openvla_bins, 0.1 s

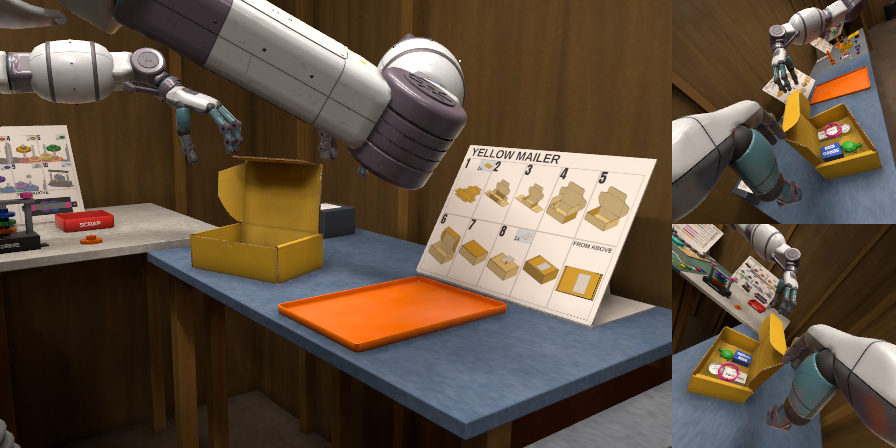R 20 -130 1344, -13 91 40, -65 -38 65, 85, tips 21 5 153, 30 111 155, 6 111 154. L -293 -172 1543, 26 96 15, -92 19 34, 84, tips 21 -6 153, 30 -110 155, 6 -110 154. Base. Camera 362, 0 -98 -19

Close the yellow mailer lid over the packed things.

128 127 137 120 128 139 182 128 128 128 128 128 128 128 128 128 136 128 133 114 126 129 181 128 128 128 128 128 128 128 128 128 128 128 128
